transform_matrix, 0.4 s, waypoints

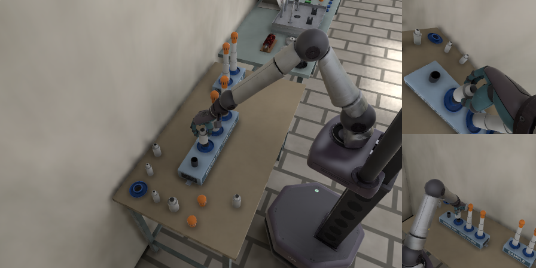R 569 292 919, 0 0 -100, 89 46 0, 32, tips 14 22 124, 26 68 125, 6 69 125, -10 43 56, -22 42 51. Base. Camera 15 886 1884, 44 -47 -77, -77 -64 -6
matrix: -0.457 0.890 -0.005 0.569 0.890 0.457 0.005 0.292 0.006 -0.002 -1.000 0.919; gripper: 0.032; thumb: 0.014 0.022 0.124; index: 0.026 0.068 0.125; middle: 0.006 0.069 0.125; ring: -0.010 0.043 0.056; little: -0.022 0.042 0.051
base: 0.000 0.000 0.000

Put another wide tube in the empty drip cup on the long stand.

matrix: -0.446 0.895 -0.007 0.568 0.895 0.446 0.001 0.281 0.004 -0.005 -1.000 0.910; gripper: 0.017; thumb: 0.021 0.068 0.103; index: 0.021 0.043 0.116; middle: 0.005 0.046 0.115
